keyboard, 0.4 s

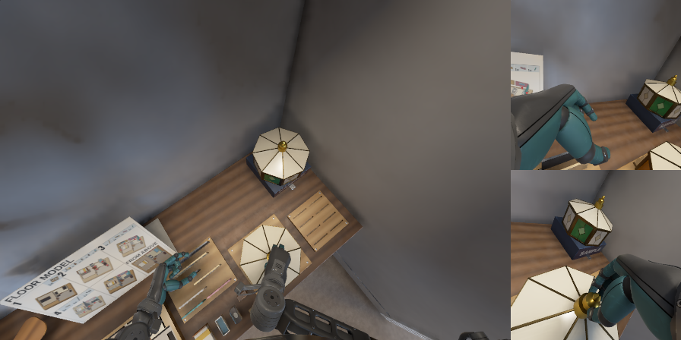R 63 785 -22, 1 100 3, 42 -4 91, 17, tips 12 30 124, 24 64 125, 6 62 124, -10 40 59. L -219 751 -43, 66 67 35, 47 0 -88, 32, tips 15 -14 124, 15 -79 126, 6 -44 74, -10 -40 66. Base. Head -7 69. Camera 1739, 0 93 36, 100 0 0

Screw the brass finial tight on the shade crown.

R> e29 z3 thumb -7 -23 6 index 2 13 3 middle 0 9 2 ring 0 0 2
